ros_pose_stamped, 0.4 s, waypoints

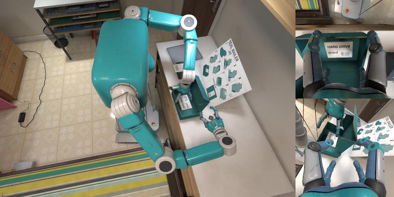R 466 -233 218, -9 88 -47, 97 -2 -22, 74, tips 0 -44 123, 44 0 123, 0 44 123, -44 0 123. L 354 -42 104, 0 -1 -100, -82 57 -1, 126, tips 0 73 123, 73 0 123, 0 -73 123, -72 0 123. Base. Camera 135 -542 1014, -1 46 -89, 100 0 -1
right_pose: {position: {x: 0.4659, y: -0.2332, z: 0.2176}, orientation: {x: -0.652, y: -0.557, z: -0.294, w: 0.422}}
right_gripper: {position: 0.0741}
right_thumb: {thumb_x: 0.0000, thumb_y: -0.0439, thumb_z: 0.1233}
right_index: {index_x: 0.0438, index_y: 0.0000, index_z: 0.1229}
right_middle: {middle_x: 0.0000, middle_y: 0.0435, middle_z: 0.1230}
right_ring: {ring_x: -0.0436, ring_y: 0.0000, ring_z: 0.1232}
left_pose: {position: {x: 0.3539, y: -0.0416, z: 0.1039}, orientation: {x: 0.466, y: -0.885, z: 0.003, w: 0.001}}
left_gripper: {position: 0.1261}
left_thumb: {thumb_x: 0.0000, thumb_y: 0.0725, thumb_z: 0.1231}
left_index: {index_x: 0.0733, index_y: 0.0000, index_z: 0.1227}
left_middle: {middle_x: 0.0000, middle_y: -0.0733, middle_z: 0.1228}
left_ring: {ring_x: -0.0723, ring_y: 0.0000, ring_z: 0.1230}
base: {forward: 0.0000, left: 0.0000, turn_left: 0.000}

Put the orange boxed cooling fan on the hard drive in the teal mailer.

right_pose: {position: {x: 0.4652, y: -0.2326, z: 0.2173}, orientation: {x: -0.652, y: -0.557, z: -0.294, w: 0.421}}
right_gripper: {position: 0.0744}
right_thumb: {thumb_x: 0.0000, thumb_y: -0.0445, thumb_z: 0.1234}
right_index: {index_x: 0.0442, index_y: 0.0000, index_z: 0.1229}
right_middle: {middle_x: 0.0000, middle_y: 0.0446, middle_z: 0.1233}
right_ring: {ring_x: -0.0430, ring_y: 0.0000, ring_z: 0.1231}
left_pose: {position: {x: 0.3119, y: 0.0439, z: 0.1112}, orientation: {x: 0.397, y: -0.918, z: 0.003, w: 0.002}}
left_thumb: {thumb_x: 0.0000, thumb_y: 0.0735, thumb_z: 0.1231}
left_middle: {middle_x: 0.0000, middle_y: -0.0739, middle_z: 0.1229}
left_ring: {ring_x: -0.0731, ring_y: 0.0000, ring_z: 0.1230}
base: {forward: 0.0001, left: 0.0000, turn_left: 0.000}
